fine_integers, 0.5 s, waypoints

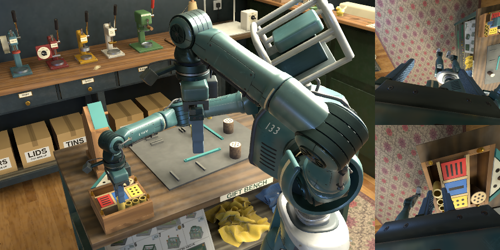R 563 -128 114, 0 -1 -100, 40 -92 1, 22. L 327 228 535, 0 0 -100, 0 -100 0, 110. Base. Camera 370 937 935, -3 -88 -48, -100 7 -5
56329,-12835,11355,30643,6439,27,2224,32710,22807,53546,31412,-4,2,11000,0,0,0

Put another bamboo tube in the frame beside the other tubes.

56287,-12813,8891,30645,6448,36,0,32721,22805,53543,31409,-10,-4,11000,-12,-4,0
